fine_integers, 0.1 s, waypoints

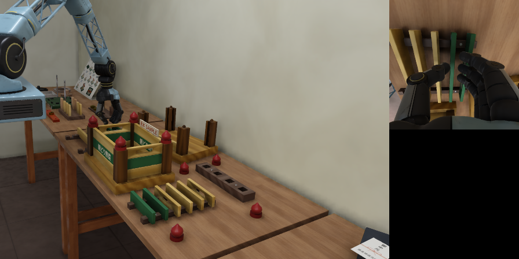R 621 449 95, 8 -1 -100, 100 -1 8, 17, tips 0 -21 176, 30 19 178, 0 19 178, -30 19 178. Base. Camera -96 -1284 648, 57 77 -30, 82 -57 7
62131,44907,9506,21900,21596,831,1712,0,-2138,17592,3034,1914,17795,0,1904,17827,-3034,1916,17838,0,0,0

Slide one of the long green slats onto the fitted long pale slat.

62142,44940,8480,21916,21621,925,1682,0,-2152,17587,3034,1925,17791,0,1915,17822,-3034,1898,17832,-12,0,10
